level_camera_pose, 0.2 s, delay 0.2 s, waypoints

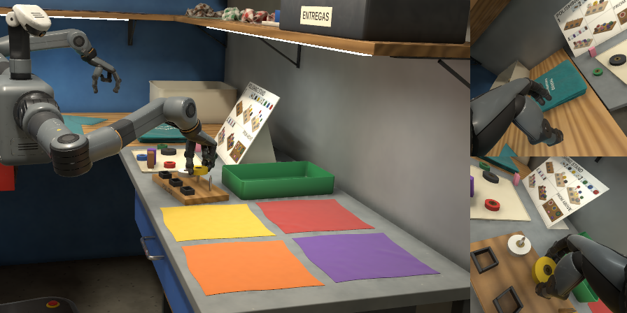R -88 479 1764, 0 100 1, 63 0 78, 50, tips 17 12 124, 26 79 125, 6 78 124, -13 42 57. L -502 342 2390, 1 100 1, -87 1 -49, 65, tips 17 -6 124, 27 -87 124, 6 -88 124, -13 -40 67. Base. Camera 549, 1 24 97, 100 -5 0
R478620691500600501563500578050t500500500i500500500m500500500r500500500 L375585848501600501413501451065t500500500i500500500m500500500r500500500 B500500500

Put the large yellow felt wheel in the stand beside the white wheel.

R478622691499600500563500578035t501517498i499490499m500492498r500499500
